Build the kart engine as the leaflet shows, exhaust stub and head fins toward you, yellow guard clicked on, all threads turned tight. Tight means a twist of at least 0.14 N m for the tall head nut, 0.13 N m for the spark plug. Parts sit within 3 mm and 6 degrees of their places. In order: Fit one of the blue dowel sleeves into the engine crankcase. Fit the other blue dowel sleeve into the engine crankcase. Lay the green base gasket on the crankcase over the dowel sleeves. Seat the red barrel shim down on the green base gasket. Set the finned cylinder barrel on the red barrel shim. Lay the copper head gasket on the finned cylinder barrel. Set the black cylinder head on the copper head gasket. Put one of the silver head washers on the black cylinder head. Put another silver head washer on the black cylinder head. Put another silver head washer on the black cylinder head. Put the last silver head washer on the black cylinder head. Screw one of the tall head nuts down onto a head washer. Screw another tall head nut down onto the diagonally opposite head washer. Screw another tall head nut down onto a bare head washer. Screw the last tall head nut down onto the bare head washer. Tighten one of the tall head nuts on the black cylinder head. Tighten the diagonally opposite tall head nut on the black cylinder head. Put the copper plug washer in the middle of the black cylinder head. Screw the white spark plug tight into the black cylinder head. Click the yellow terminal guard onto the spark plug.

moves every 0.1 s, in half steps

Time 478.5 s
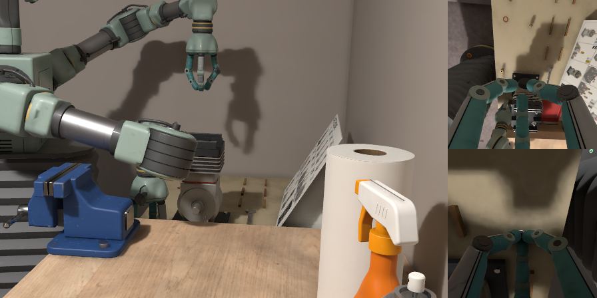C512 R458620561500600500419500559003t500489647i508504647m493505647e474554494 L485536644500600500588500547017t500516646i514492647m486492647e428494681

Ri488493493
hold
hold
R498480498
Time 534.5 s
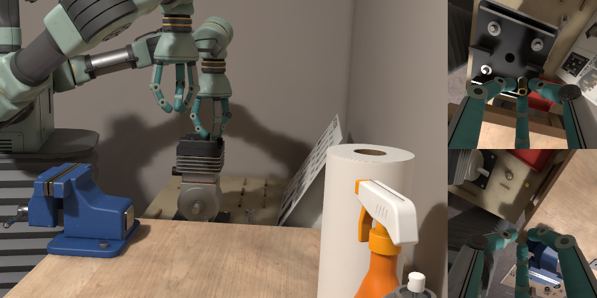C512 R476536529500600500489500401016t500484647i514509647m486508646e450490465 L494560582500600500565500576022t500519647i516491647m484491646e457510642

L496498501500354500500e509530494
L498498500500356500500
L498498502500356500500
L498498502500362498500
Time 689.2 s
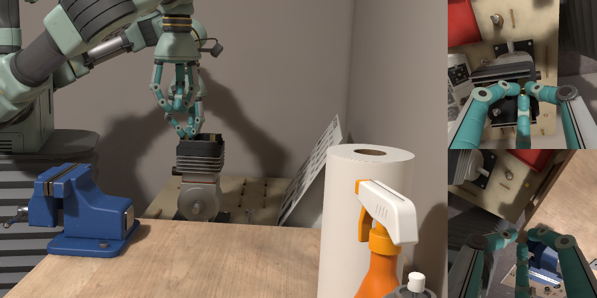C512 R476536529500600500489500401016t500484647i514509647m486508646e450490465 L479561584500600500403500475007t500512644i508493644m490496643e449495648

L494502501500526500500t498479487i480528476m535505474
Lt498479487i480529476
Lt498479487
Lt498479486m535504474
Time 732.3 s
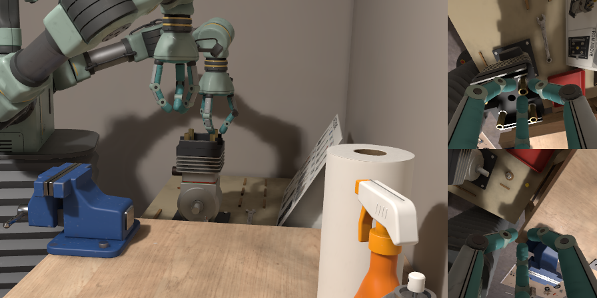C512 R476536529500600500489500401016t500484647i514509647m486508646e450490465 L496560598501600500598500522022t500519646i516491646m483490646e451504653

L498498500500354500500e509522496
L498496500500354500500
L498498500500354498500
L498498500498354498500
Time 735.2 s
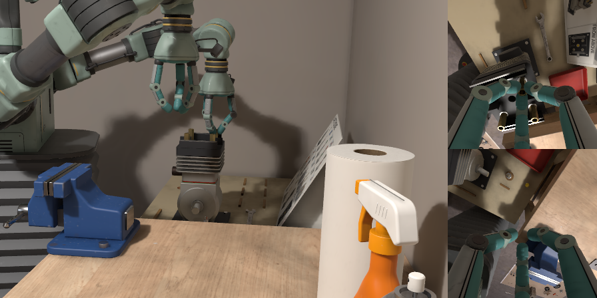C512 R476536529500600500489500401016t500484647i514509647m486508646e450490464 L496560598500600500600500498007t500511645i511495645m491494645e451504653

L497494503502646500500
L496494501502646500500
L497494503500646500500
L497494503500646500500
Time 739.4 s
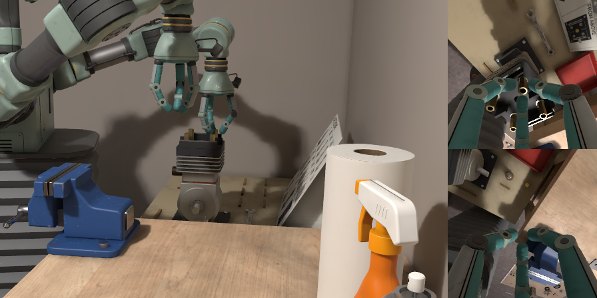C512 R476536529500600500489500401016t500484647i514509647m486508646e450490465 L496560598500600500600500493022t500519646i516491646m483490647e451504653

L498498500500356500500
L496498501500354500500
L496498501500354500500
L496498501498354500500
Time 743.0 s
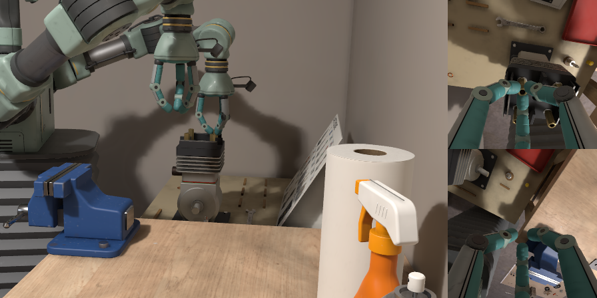C512 R476536529500600500489500401016t500484647i514509647m486508646e450490464 L496560598500600500546500411007t500511645i510494645m490495645e450501652

L497494503502646500500i478513484
L497494503500646502500
L497494503500646502500
L497496503500646502500
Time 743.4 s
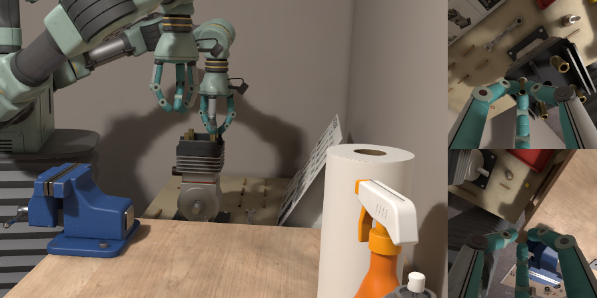C512 R476536528500600500489500401016t500484647i514509647m486508646e450490464 L496560598500600500470500405007t500511645i510494645m490495645e450499652

L497494503500646500500
L497494503500646500500
L497494503500646500500
L497494503500644500500
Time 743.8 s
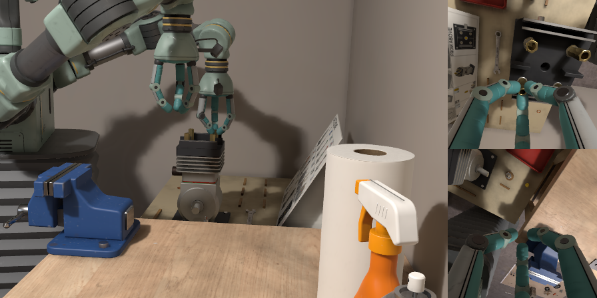C512 R476536528500600500489500401016t500484647i514509647m486508646e450490464 L496560598500600500412500453007t500511645i510494645m490495645e449497651

L497494503500638500500
L497494503500602500500
hold
Lt500484491i481511487m520512486
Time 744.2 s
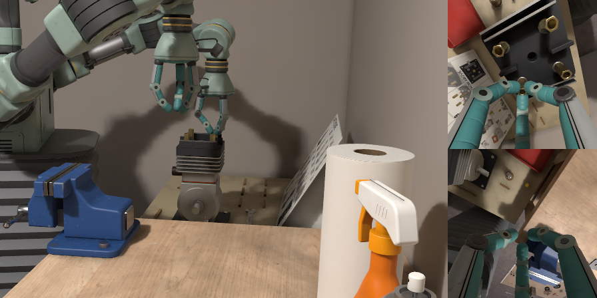C512 R476536529500600500489500401016t500484647i514509647m486508646e450490464 L496560598500600500400500504007t500511645i510494645m490494645e449497651

L497494503500508500500t500483489i480512485m521513484
Lt500484491i481512487m520512486
Lt500488493i486509491m515510490
Lt500485492i483511489m518511488
L497494503500498500500t500492496i491506494m510506494
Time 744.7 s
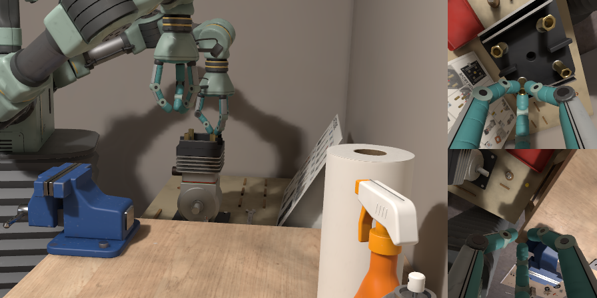C512 R476536528500600500489500401016t500484647i514509647m486508646e450490465 L496560598500600500400500506008t500512645i510494645m490494645e449497651

L497494503500494500500t500499500i499500500m501500500
L496494501500484500500t500501500i501499500m499499500
L496494501500472498500t500502500i502499500m498499500
L496496501500446498500t500503499i502499499m497499499
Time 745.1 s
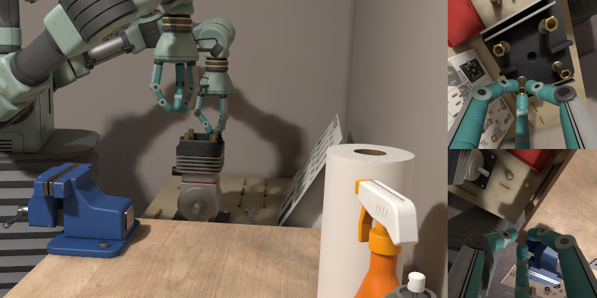C512 R476536529500600500489500401016t500484647i514509647m486508646e450490465 L496560598500600500400500500012t500514646i513493646m488493646e449496651

L496498501500416498500
L498498502500388500500
L498498502500374500500t500502501i502499501m498499501e508516498
L498498502500366500500t500502501i502499501m498499501
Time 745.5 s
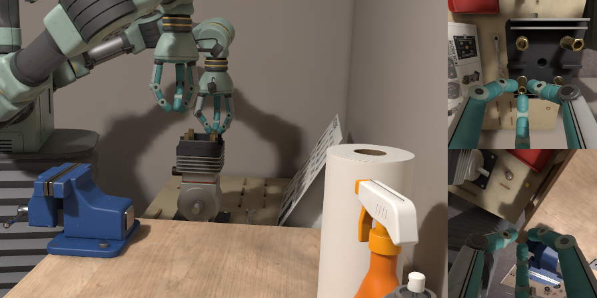C512 R476536529500600500489500401016t500484647i514509647m486508646e450490465 L496560598500600500413500451017t500516646i514492645m486492645e449497651

L496498501500366498500t500502501i502499501m498499501
L496498501500364498500
L496498501498364498500t500501500m499499500
L496498501498364498500t500501500
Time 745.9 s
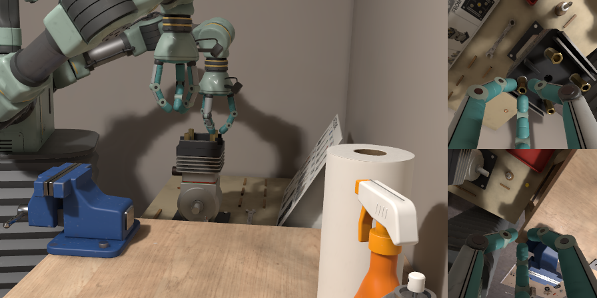C512 R476536529500600500489500401016t500484647i514509647m486508646e450490465 L496560598500600500467500406020t500518646i516491646m484491646e450499652

L498498502498364498500i501499500
L497498503500364500500
L498498500500364500500
L498496500500386500500
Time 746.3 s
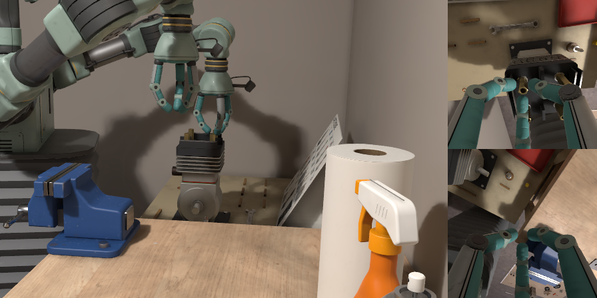C512 R476536529500600500489500401016t500484647i514509647m486508646e450490465 L496560598500600500538500408022t500519646i516490646m484491646e450500652

L498498500500424498500
L496498501
hold
hold
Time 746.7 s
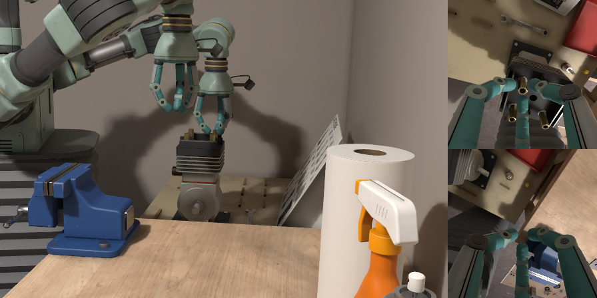C512 R476536529500600500489500401016t500484647i514509647m486508646e450490465 L496560598500600500566500425022t500519646i517490646m484491646e450501652

hold
Lt500498500i498501500m502501500
Lt500495498i493504497m506504497
Lt500498500i498501500m502501500
Lt500494498i493504497m507504497
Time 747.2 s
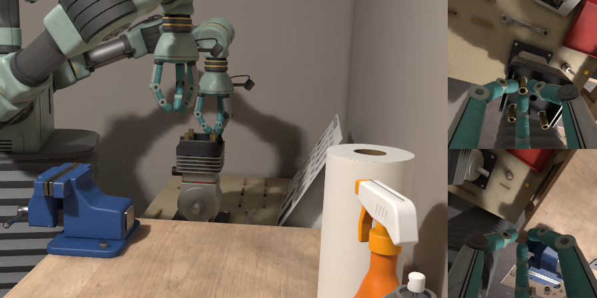C512 R476536529500600500489500401016t500484647i514509647m486508646e450490465 L496560598500600500566500425014t500515645i513493645m487493645e450501652

Lt500501501i502499502m498499502
L498502502t500496499i495503498m505503498
L498506500t500503501i503498502m497498502
L498508502
hold
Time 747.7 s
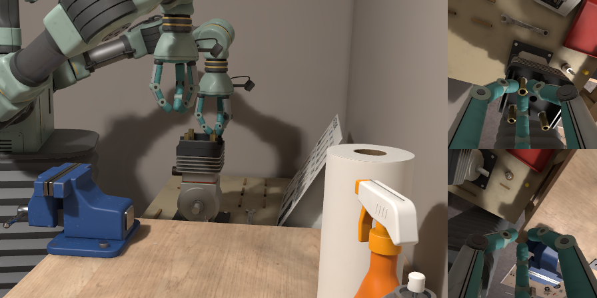C512 R476536529500600500489500401016t500484647i514509647m486508646e450490465 L496561598500600500566500425015t500516646i513492646m487493646e451501652

hold
Li501500500
hold
L496498501
hold
L496498501
Lt500499500
L496498501
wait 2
Lt500495500i496502500m505503500
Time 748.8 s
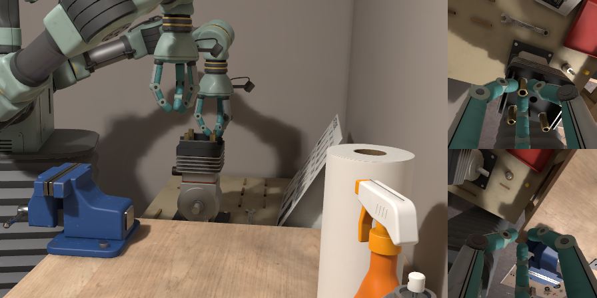C512 R476536529500600500489500401016t500484647i514509647m486508646e450490465 L496561598500600500566500425017t500516646i514492646m486492647e451501653

hold
hold
Lt500495497i493504496m507504495
Lt500488493i485508490m515508489
Lt500490494i487507492m513507492
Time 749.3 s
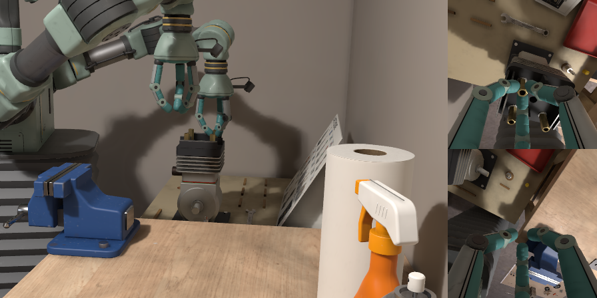C512 R476536529500600500489500401016t500484647i514509647m486508646e450490465 L496561598500600500566500425009t500512646i511494646m490494646e451502653

hold
Lt500488493i485509490m515509490
Lt500487493i484510489m516510489
Li483510489
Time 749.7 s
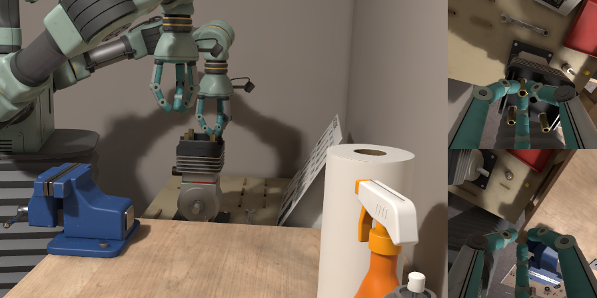C512 R476536529500600500489500401016t500484647i514509647m486508646e450490465 L496561598500600500566500425008t500512646i511494645m490494646e451502653

L496496501500502500500t500486492i483510488m517510488
L496496501500504500500
L496496501500510500500
L496496501500520500500
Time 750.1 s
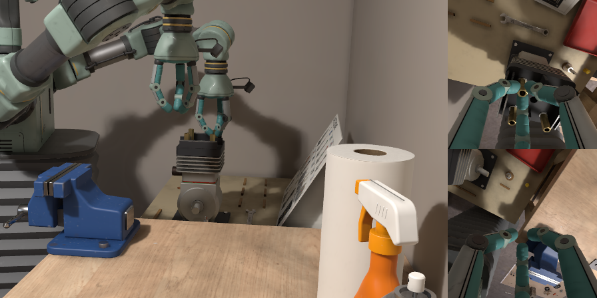C512 R476536529500600500489500401016t500484647i514509647m486508646e450490465 L496561598500600500564500423008t500512646i510494645m490495645e451502653

L496496501500534500500t500485492i482511488m518510488
L496496501500548500500
L496496501500558500500
L496496501500564502500
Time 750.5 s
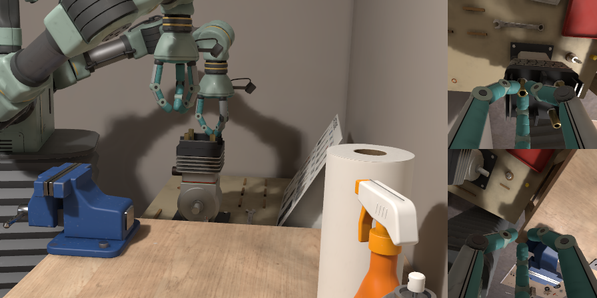C512 R476536529500600500489500401016t500484647i514509647m486508646e450490465 L496561598500600500543500410008t500512646i510494645m490495645e450501652

L496496501500568502500
L496496501500568500500t500484491i481512487m519510487
L496496501500568500500t500482489i479514484m522512484
L496496501500568500500t500480488i477516482m524513482
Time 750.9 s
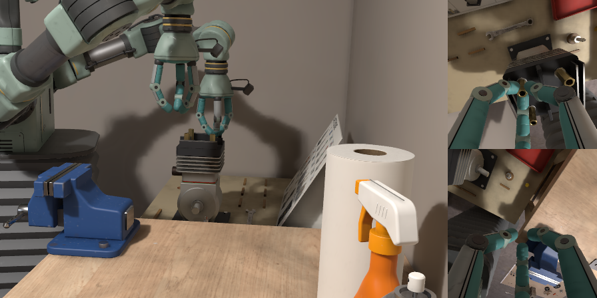C512 R476536529500600500489500401016t500484647i514509647m486508646e450490464 L496562598500600500508500400007t500511645i510493645m490495645e450500652

L496496501500568500500t500479487i476517480m526513481
L496496501500568500500
L496496501500568500500
L496496501500568500500i478518481
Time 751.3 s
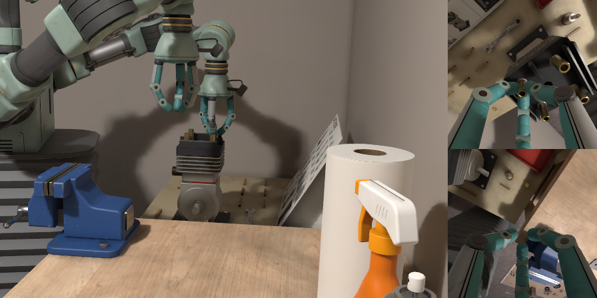C512 R476536529500600500489500401016t500484647i514509647m486508646e450490464 L496562598500600500472500404007t500511645i509492645m489496645e450499652

L496494501500558500500
L494494501500538500500
Lt500480487i479520481m528510480
hold
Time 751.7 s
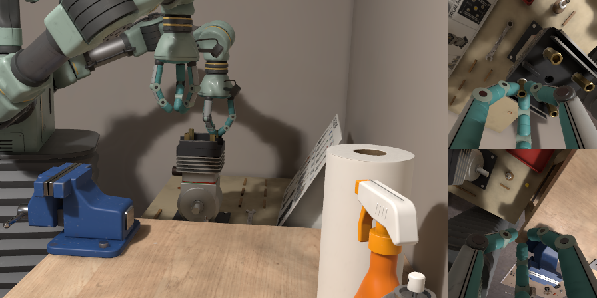C512 R476536529500600500489500401016t500484647i514509647m486508646e450490464 L496562598500600500452500412007t500511645i508492645m489497645e450499652

L494496501500502500500t500480488i481521482m528509481
hold
L494496501500502500500t500480487i480522480m529509480
L494496501500514500500
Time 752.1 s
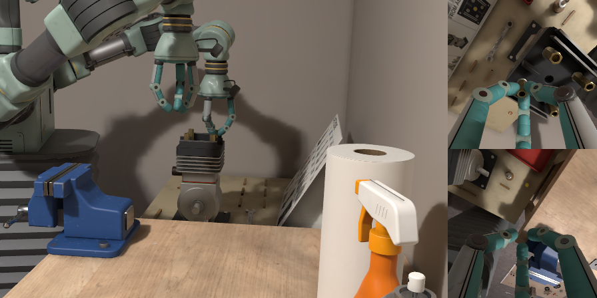C512 R476536529500600500489500401016t500484647i514509647m486508646e450490464 L496562598500600500451500413007t500511645i508492645m489496645e450499652

L494496501500526500500
L494494501500538500500
L495494503500540500500
L495494503500532500500i480523480m530509479
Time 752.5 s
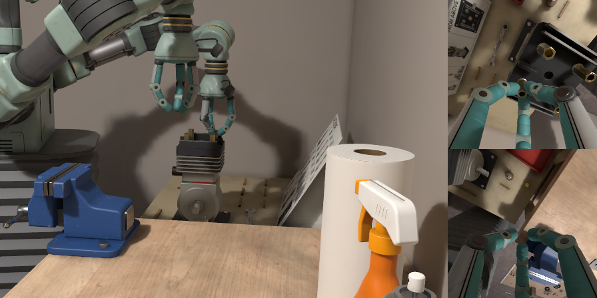C512 R476536529500600500489500401016t500484647i514509647m486508646e450490464 L496562598500600500436500423007t500511645i508492645m489496645e450498652

hold
hold
Lt499479487i481524479m530508479
hold
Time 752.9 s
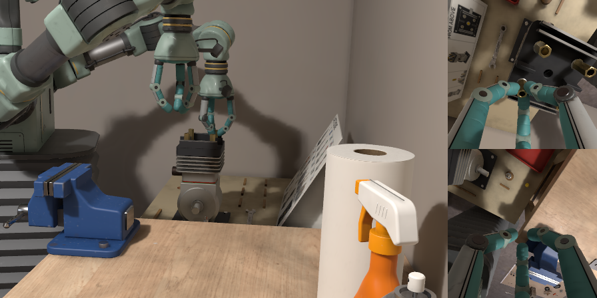C512 R476536528500600500489500401016t500484647i514509647m486508646e450490464 L496562598500600500432500427007t500511645i508492645m489496645e450498652

hold
L496496501500508500500t499480487i481525479m530507479
L496496501500518500500
L496496501500524500500
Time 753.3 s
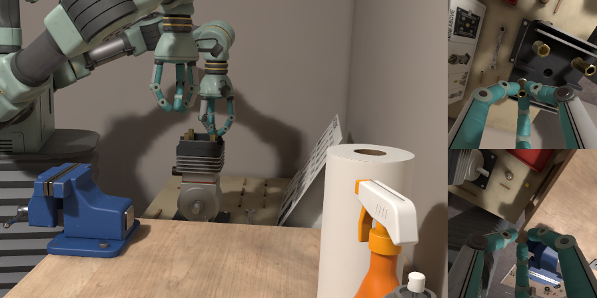C512 R476536529500600500489500401016t500484647i514509647m486508646e450490464 L496562598500600500429500430007t500511645i508492645m489496645e450498652

L497494503500526500500
L497494503500520500500t499479487i481526479m531506479
hold
L497494503500506500500
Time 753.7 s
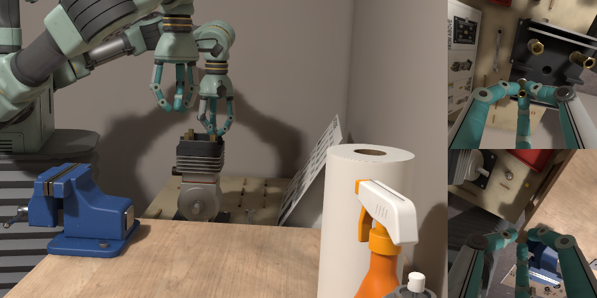C512 R476536528500600500489500401016t500484647i514509647m486508646e450490464 L496562598500600500422500437007t500511645i508492645m489496645e450498651

Lt499479487i482527479
Lt499479487m531505480
Lt499479487
L494496501500506500500t499479487i482527479m531504480
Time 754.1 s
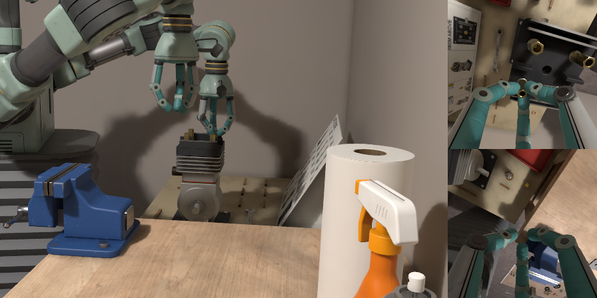C512 R476536528500600500489500401016t500484647i514509647m486508646e450490464 L496562598500600500422500437007t500511645i509493645m489496645e450498651

L494496501500514500500t499479487
L494496501500522500500t498479487i483527479
L496496501500528500500t498480487i483528479m531504480
L496496501500526500500t498480487
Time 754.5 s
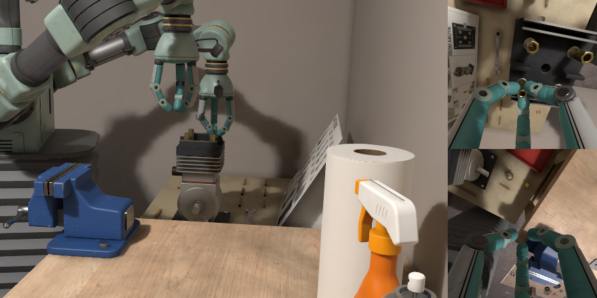C512 R476536529500600500489500401016t500484647i514509647m486508646e450490464 L496562598500600500416500445007t500511645i509493645m489496645e450498651

Lt498479487
Lt498479487i483529478m532503480
Lt498479487
Lt498479487
Lt498479487
L495496503500504500500t498479487m532502479
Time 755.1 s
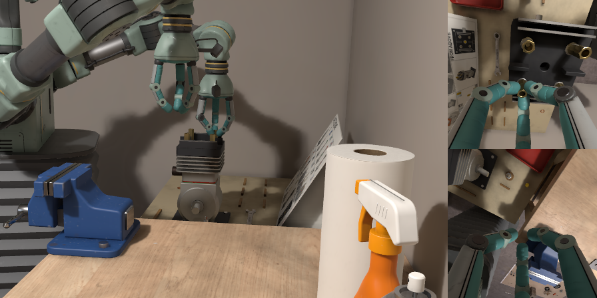C512 R476536529500600500489500401016t500484647i514509647m486508646e450490464 L496562598500600500413500450007t500511645i509493645m489496645e450498651

L495496503500512500500t498479487
L495496503500520500500t498479487
L496496501500520500500t498479487i482529478
Lt498479486m533502479
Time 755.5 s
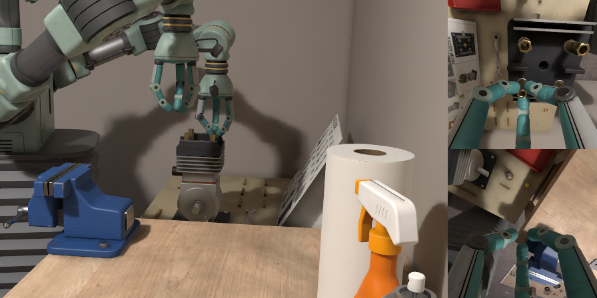C512 R476536528500600500489500401016t500484647i514509647m486508646e450490464 L496562598500600500410500456007t500511645i510493645m489496645e450498651

Lt498479486i482530477
Lt498479486m533501479
Lt498479487
Lt498478486i481530476m534502478
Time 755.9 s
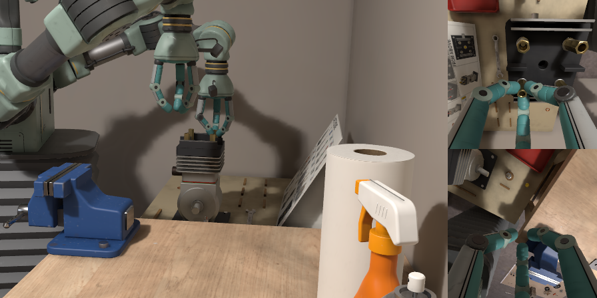C512 R476536529500600500489500401016t500484647i514509647m486508646e450490464 L496562598500600500409500458007t500511645i510493645m489496645e450498651

Lt499488494i486514489m519501491
Lt500501500i499500500m501500500
Lt500502500i501500500m499499500
L497496503t500503500i503500500m499498500
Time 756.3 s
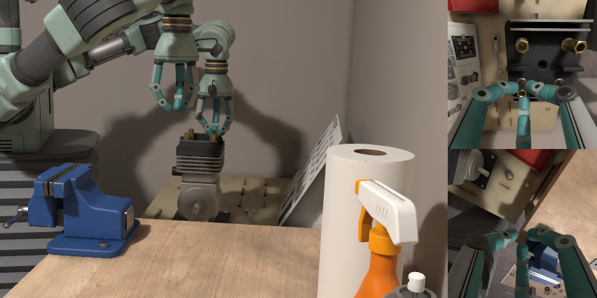C512 R476536529500600500489500401016t500484647i514509647m486508646e450490464 L496561598500600500409500458012t500514646i510491646m487496646e450498651

Lt500503499i504500499m498498499
Lt500504500i505500500m496496500
Lt500504501i506499501m496496500
Lt500504501i504499501
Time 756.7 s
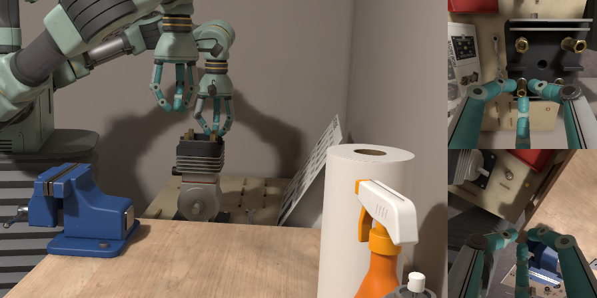C512 R476536529500600500489500401016t500484647i514509647m486508646e450490465 L496561598500600500409500459021t500518646i516490646m484492646e450497651

L497494503
L497490503t500502501m499498501
L497482503
L496472501
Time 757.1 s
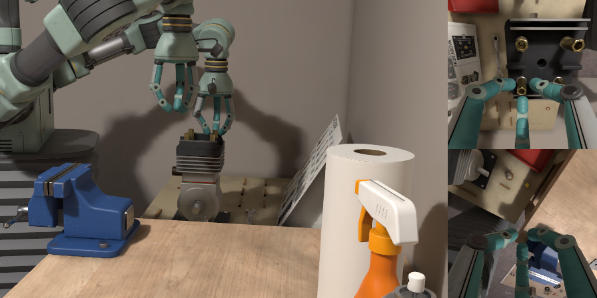C512 R476536529500600500489500401016t500484647i514509647m486508646e450490465 L496560598500600500409500459025t500521647i517490646m483490647e449497651

L498468498500490500500
L496466493500472500500
L495472485500446498500
L495480477500420498500
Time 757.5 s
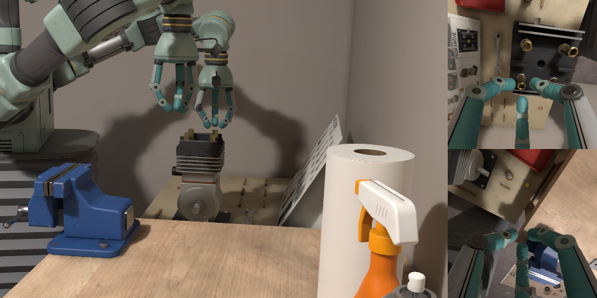C512 R476536529500600500489500401016t500484647i514509647m486508646e450490465 L496555597500600500417500444025t500521647i517490646m483490647e449494650

L494490473500398498500
L495494468500386498500
L493498469500380498500
L493498467498376498500e515516476
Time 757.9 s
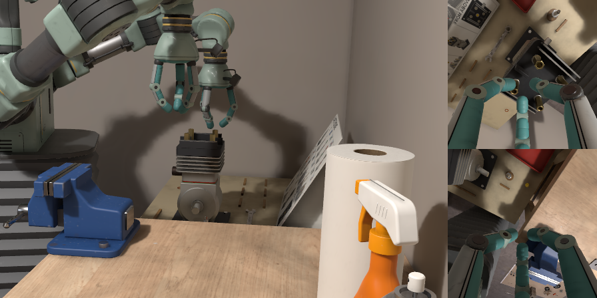C512 R476536529500600500489500401016t500484647i514509647m486508646e450490465 L495555592500600501462501407025t500521647i517490646m483490647e450494646

L493498467498376498500
L493498467498376498500
L493498467500378500500
L493498467500380500500
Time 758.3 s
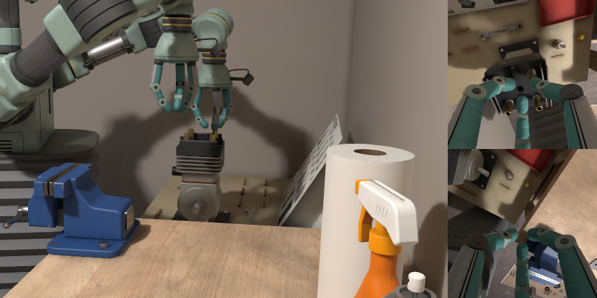C512 R476536529500600500489500401016t500484647i514509647m486508646e450490465 L495555586500600500527500404025t500521647i517490646m483490647e451496643

L494502471500392500500
L495510477500410498500
L495520485500436498500
L496528493498462498500
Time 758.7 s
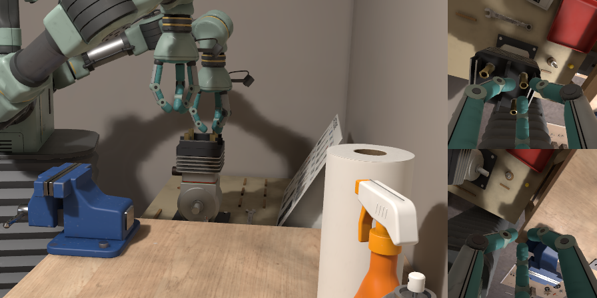C512 R476536528500600500489500401016t500484647i514509647m486508646e450490465 L494557582500600501568500427025t500521647i517490646m483490647e453498640

L495528497
hold
hold
hold
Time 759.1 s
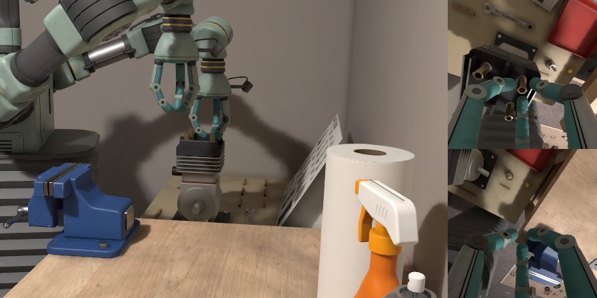C512 R476536529500600500489500401016t500484647i514509647m486508646e450490465 L494560582500600500572500430025t500521647i517490646m483490647e454500640

hold
L498498502500496500500t500496500i497502501m503502500
L498500502500492500500t500496498i496502498m505503498
L499504504t500487494i485509492m516509491
L499508504t500497499i496502498m504502498
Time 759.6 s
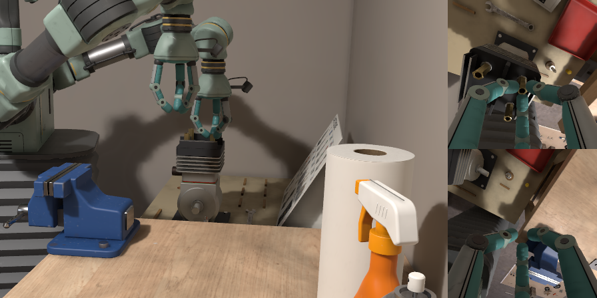C512 R476536529500600500489500401016t500484647i514509647m486508646e450490465 L494560582500600500574500432010t500513644i511493644m490494643e454500640

L497508503t500492497i490506495m509505495
Lt500488494i484509490m515509491
Li485509491
L498502502t500490495i487507493m512507493
L498502502t500492496i488506494m510506495
Lt500493497i489505495m509506496
Lt500486492i482510488m517510488
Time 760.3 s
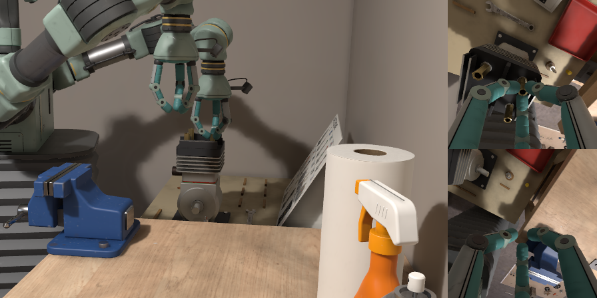C512 R476536528500600500489500401016t500484647i514509647m486508646e450490465 L494561582500600500574500433008t500513644i511494644m490494644e454501641

Lt500478486i472515478m527516478
Lt500477485i472515477m527516477
hold
L498502502502500500500
hold
